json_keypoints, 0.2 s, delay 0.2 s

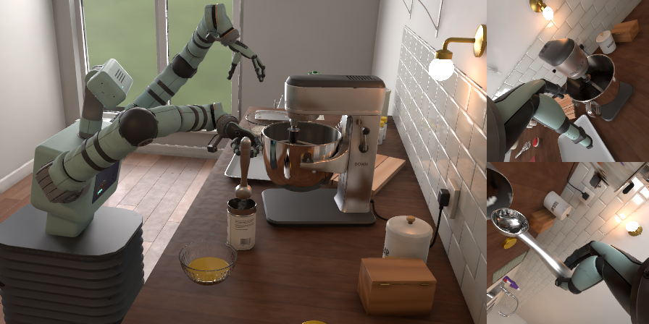R 590 -171 283, 13 -98 -16, 99 13 -3, 21, tips 12 22 104, 16 55 105, 4 56 105. L 532 166 405, 0 0 -100, -100 0 0, 81, tips 13 10 103, 18 -89 104, 3 -89 105. Camera 771 -1372 734, -14 92 -36, 99 16 2
{"right": {"points": [575.2, -53.9, 302.3, 570.2, -174.0, 283.2, 610.3, -168.7, 282.1], "thumb": [11.8, 22.4, 104.1], "index": [16.2, 55.3, 105.2], "middle": [4.3, 55.7, 104.9]}, "left": {"points": [532.6, 166.5, 525.2, 482.0, 166.4, 405.4, 582.6, 166.5, 405.1], "thumb": [12.7, 10.3, 103.3], "index": [17.8, -89.0, 104.3], "middle": [3.5, -89.5, 105.3]}}

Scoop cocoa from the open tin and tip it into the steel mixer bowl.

{"right": {"points": [569.3, -36.1, 297.6, 569.0, -156.3, 286.8, 594.4, -153.7, 286.7], "thumb": [15.7, 57.1, 87.2], "index": [16.8, 30.2, 93.9], "middle": [4.3, 43.5, 99.8]}, "left": {"points": [532.0, 167.1, 525.2, 481.6, 167.0, 405.3, 582.2, 167.0, 405.2]}}
